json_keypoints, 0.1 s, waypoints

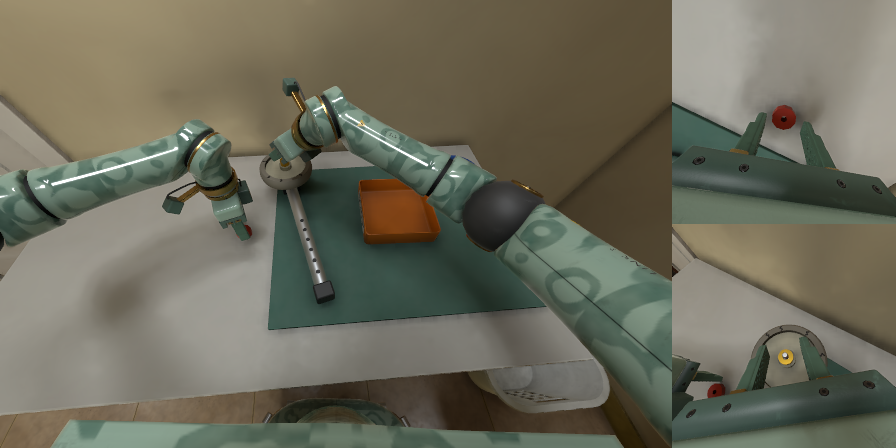R 669 135 126, 46 55 -69, 78 -63 1, 43. L 517 223 38, -1 0 -100, 91 42 0, 48. Base. Camera 198 2 509, 57 1 -82, 2 -100 0
{"right": {"points": [613.9, 68.2, 209.2, 645.0, 154.6, 125.8, 693.9, 115.0, 126.7]}, "left": {"points": [517.3, 222.8, 157.6, 547.5, 237.4, 37.4, 485.6, 208.8, 37.7]}, "base": [0.0, 0.0, 0.000]}

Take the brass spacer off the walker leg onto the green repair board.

{"right": {"points": [611.5, 69.0, 190.8, 642.6, 155.5, 107.4, 691.5, 115.9, 108.4]}, "left": {"points": [507.9, 222.1, 207.2, 537.6, 237.0, 86.9, 475.9, 208.0, 87.4]}, "base": [0.6, 0.3, 0.000]}
